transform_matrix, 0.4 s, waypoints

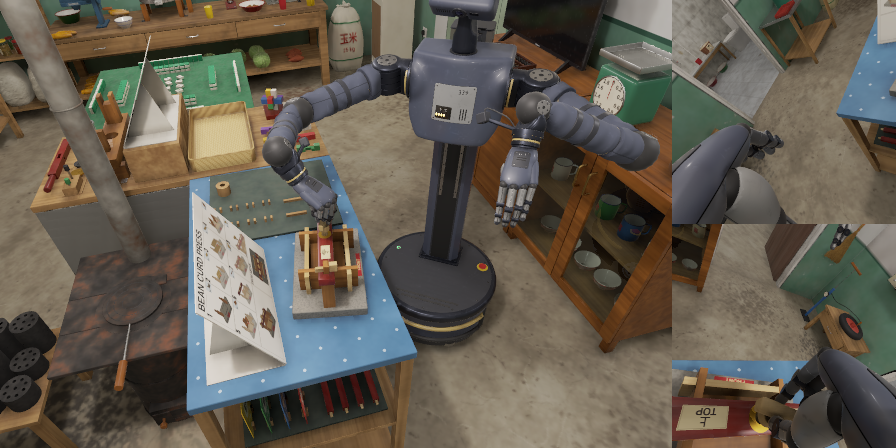R 612 -225 208, 1 0 -100, 3 100 0, 5, tips 13 31 124, 16 57 126, 7 45 63, -10 43 56, -22 42 51. L 521 200 297, 0 0 -100, -100 0 0, 96, tips 15 12 123, 21 -106 124, 4 -106 125, -13 -107 122, -28 -104 102. Base. Camera 1402 176 957, -68 -32 -65, -38 92 -5
right matrix: -1.000 0.030 0.007 0.612 0.030 1.000 -0.004 -0.225 -0.007 -0.004 -1.000 0.208; gripper: 0.005; thumb: 0.013 0.031 0.124; index: 0.016 0.057 0.126; middle: 0.007 0.045 0.063; ring: -0.010 0.043 0.056; little: -0.022 0.042 0.051
left matrix: 0.004 -1.000 -0.003 0.521 -1.000 -0.004 0.000 0.200 0.000 0.003 -1.000 0.297; gripper: 0.096; thumb: 0.015 0.012 0.123; index: 0.021 -0.106 0.124; middle: 0.004 -0.106 0.125; ring: -0.013 -0.107 0.122; little: -0.028 -0.104 0.102
base: 0.000 0.000 0.000

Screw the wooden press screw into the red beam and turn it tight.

right matrix: -0.999 0.031 0.008 0.597 0.031 1.000 -0.004 -0.221 -0.008 -0.003 -1.000 0.210; gripper: 0.020; thumb: 0.014 0.018 0.124; index: 0.015 0.073 0.125; middle: 0.007 0.045 0.066; ring: -0.010 0.041 0.058; little: -0.021 0.040 0.053
left matrix: 0.004 -1.000 -0.002 0.520 -1.000 -0.004 0.000 0.200 0.000 0.002 -1.000 0.296
